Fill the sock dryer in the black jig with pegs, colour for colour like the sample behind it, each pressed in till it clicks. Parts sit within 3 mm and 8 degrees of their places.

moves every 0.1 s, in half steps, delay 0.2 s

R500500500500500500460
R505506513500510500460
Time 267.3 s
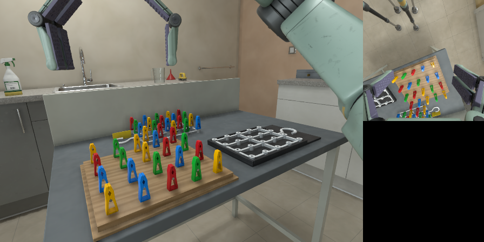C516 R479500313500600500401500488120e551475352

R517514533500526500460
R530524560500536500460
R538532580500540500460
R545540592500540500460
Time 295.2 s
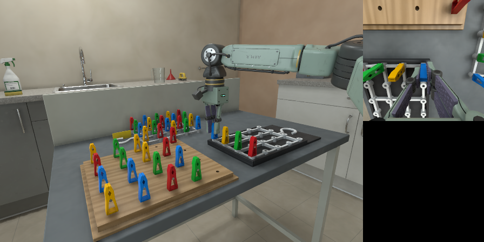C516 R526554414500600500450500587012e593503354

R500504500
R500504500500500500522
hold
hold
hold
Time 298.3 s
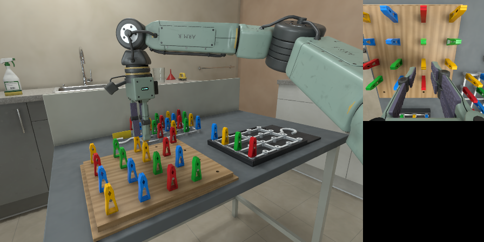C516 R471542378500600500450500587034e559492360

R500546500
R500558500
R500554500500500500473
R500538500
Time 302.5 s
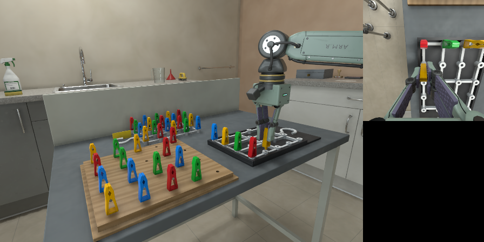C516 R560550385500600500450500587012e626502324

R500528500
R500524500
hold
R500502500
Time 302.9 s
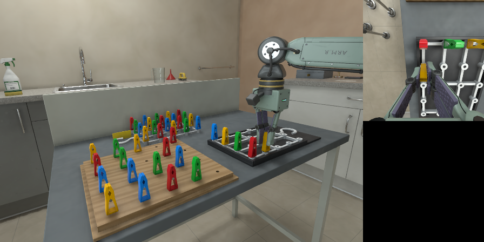C516 R560555385500600500450500587012e626505324

R500494500
R500492500
hold
hold
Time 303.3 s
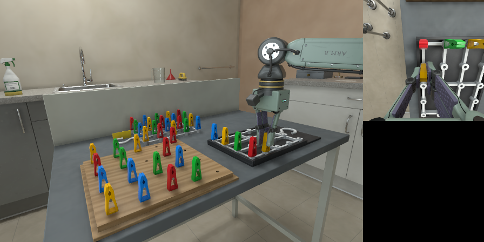C516 R560554385500600500450500587012e626504324

hold
R500502500
R500504500500500500522
R500504500
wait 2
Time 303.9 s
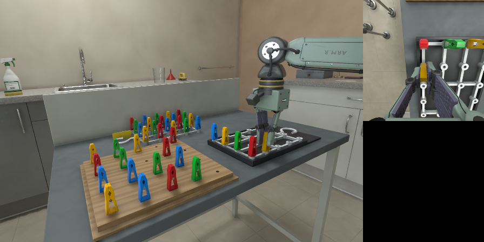C516 R560554385500600500450500587016e626504324

hold
hold
hold
hold
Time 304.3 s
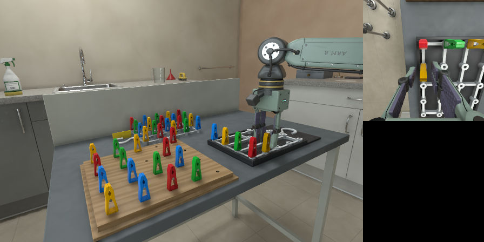C516 R560554385500600500450500587034e626504324

R500478500
R496454498
R474436494
R449432488
R421450481
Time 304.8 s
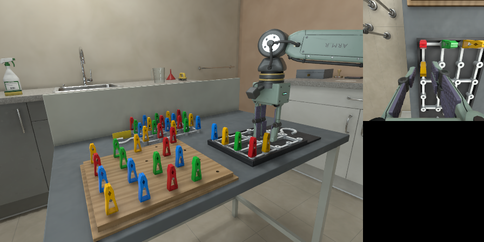C516 R560548385500600500451500587034e625502324

R407472475
R398490474
R398496474
R394500474
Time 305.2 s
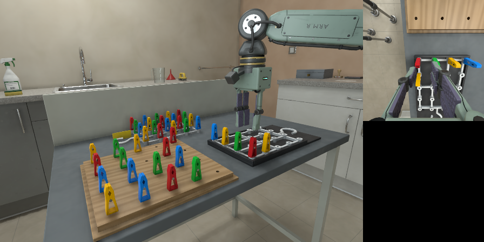C516 R543539381500600500450500587034e618495330

R396500475
R396500475
R394502474e427496552
R397504473e423514557
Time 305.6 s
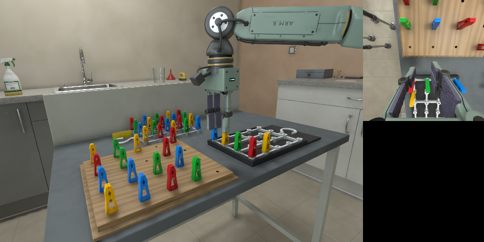C516 R521539375501600500450500587034e605490340

R404508476e427512548
R424516480
R451520489
R478514495
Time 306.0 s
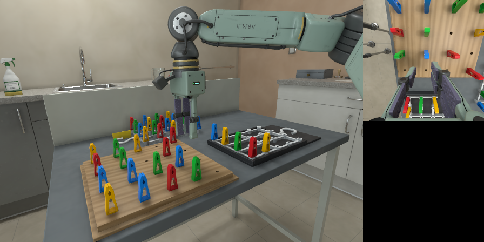C516 R499540370500600500450501587034e589490351

hold
hold
R500522500
R498546499
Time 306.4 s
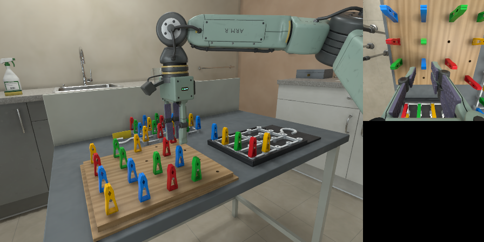C516 R495542369500600500451500587034e583491354

R500558500
R500554500500500500473
R500538500
R500520500
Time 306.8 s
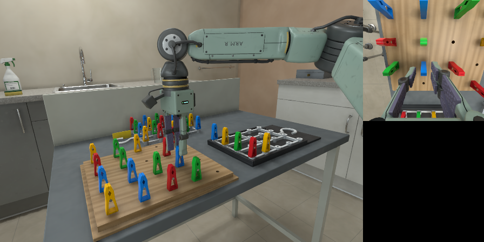C516 R495551369500600500450500587034e584494355

hold
hold
R500500500500500500492
hold
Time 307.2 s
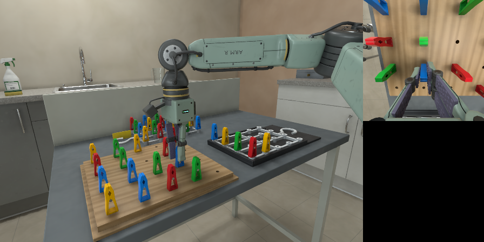C516 R495555369500600500450500587013e584496356

hold
hold
R500476500
R501450503
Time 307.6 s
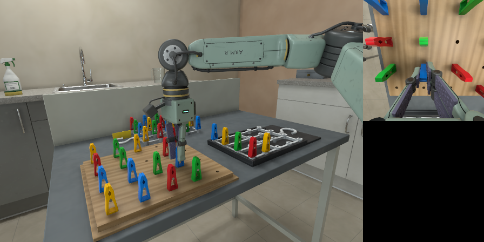C516 R495555369500600500451500587012e584496356

R514424508
R533412515
R556422527
R577442538
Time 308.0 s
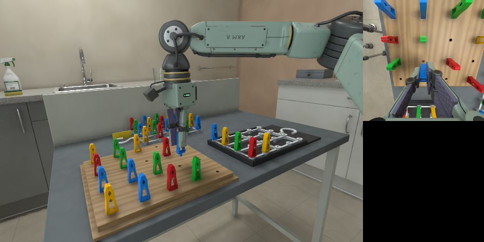C516 R497544370500600500450500587012e585492354

R591466546
R598484546
R601494550
R603500550
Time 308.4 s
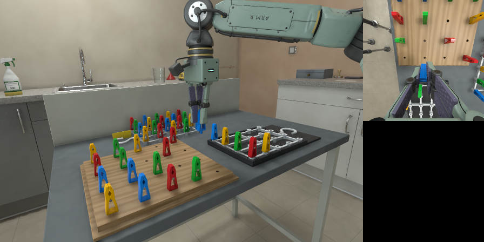C516 R513533378500600500450500587012e595490348

R601504550
R600508547
R598518546
R592532544
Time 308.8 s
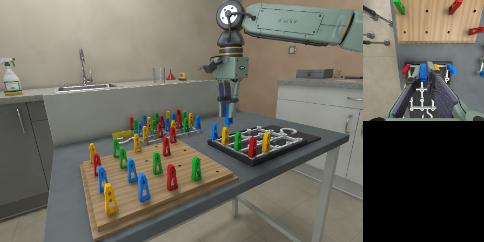C516 R535533388499600499450500587012e607494341

R570558535e531508472
R543578522e525506476
R520570510
R506548502
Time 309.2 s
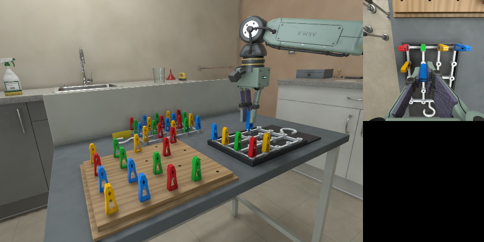C516 R552542396500600499451501587012e615498336

R500522500
hold
R498500499
hold
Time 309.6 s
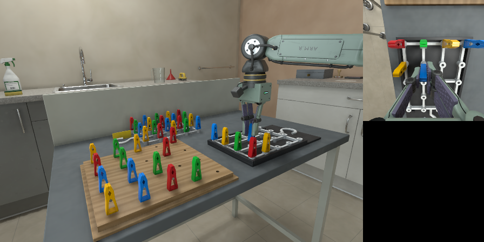C516 R553550397500600500451500587012e617501334

R500502500
R500506500
R500514500
R500522500
R500528500
R500526500
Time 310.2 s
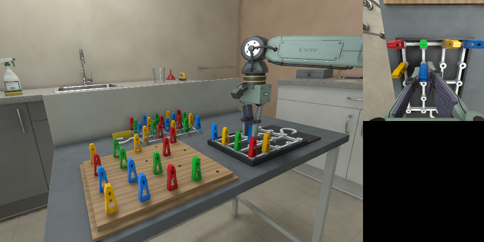C516 R553552397500600500450500587012e617502334

hold
R500504500
R500494500
hold
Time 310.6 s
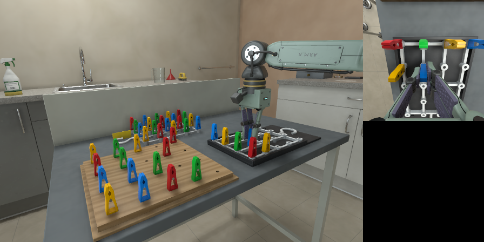C516 R553555397500600500451500587012e618503335

hold
hold
R501500498
R501502498500500500522
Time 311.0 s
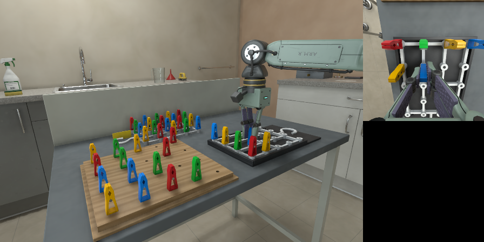C516 R553554397500600500450500587012e617503335

R500504500
R500502500
hold
hold
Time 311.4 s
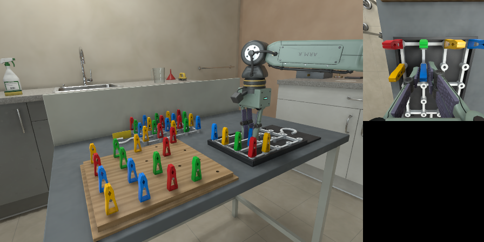C516 R553555397500600500450500587022e618503334

hold
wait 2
R500480500
R496456500
R476436505
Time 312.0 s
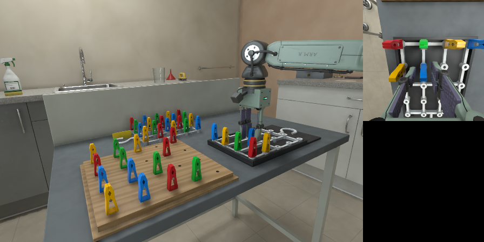C516 R553554397500600500450500587034e618503334

R452432511
R426448517
R407470521
R397488525
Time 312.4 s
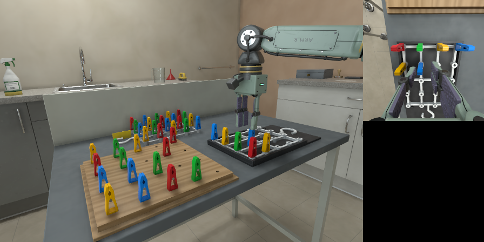C516 R548543398500600500450500587034e613497337

R395496524
R398500523
R398500523
R398500523
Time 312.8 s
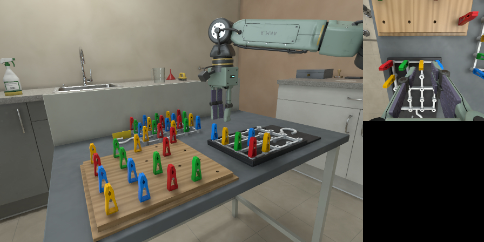C516 R528539403500600499451501587034e597494348

R396502522
R400506522
R407510522
R425516519
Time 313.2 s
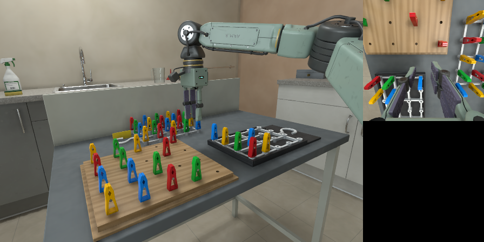C516 R506539408501600499451501587034e578494357

R452518511
R478512506
R495506502
hold
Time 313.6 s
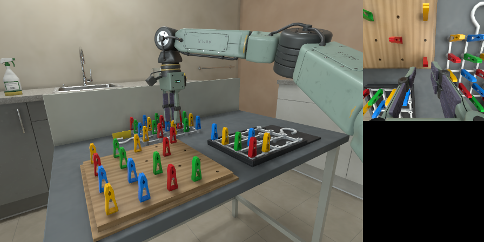C516 R490542411501600499451501587034e563496361

hold
R500522500
R501546498
R501558498
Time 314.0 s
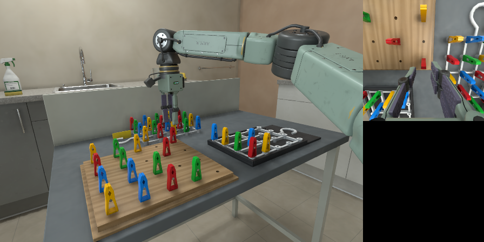C516 R489542412500600500451500587034e562496361

R500552500502500501473
R500538500
R500518500
R500506500
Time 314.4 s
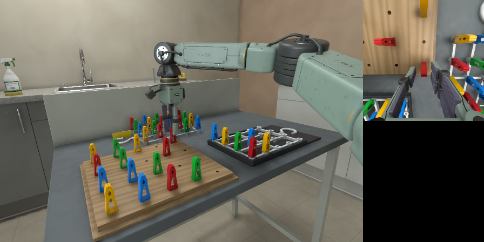C516 R489553411500600500450500587033e565501362

hold
hold
hold
hold
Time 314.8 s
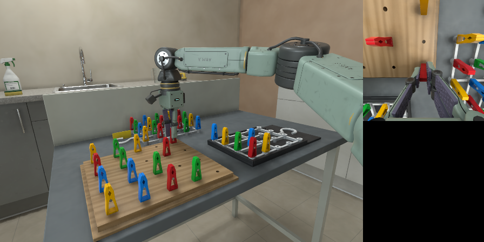C516 R489555411500600501450499587012e565502363

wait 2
R500476500
R504448500
R520420499
R541408500
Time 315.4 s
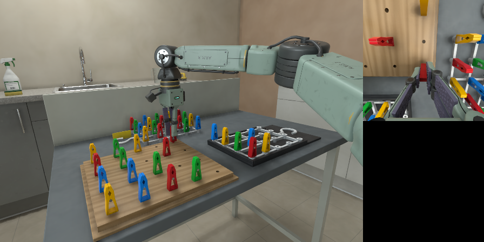C516 R489552411500600500450500587012e565501362

R570418498
R592444497
R607470496498500499500
R614486497
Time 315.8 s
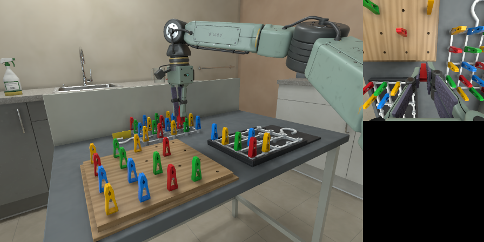C516 R500535411500600501450499587012e570493359

R614498495
R619504494
R614516495
R605530497
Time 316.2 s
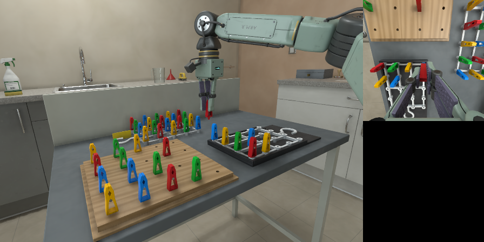C516 R524533410500600501450499587012e588492352

R583558497
R555576499
R526572500
R509550499
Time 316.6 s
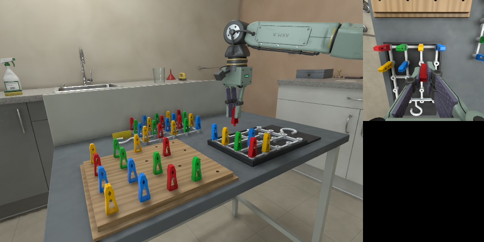C516 R545544409500600500450500587012e606498344

R500524500
hold
hold
R500500500
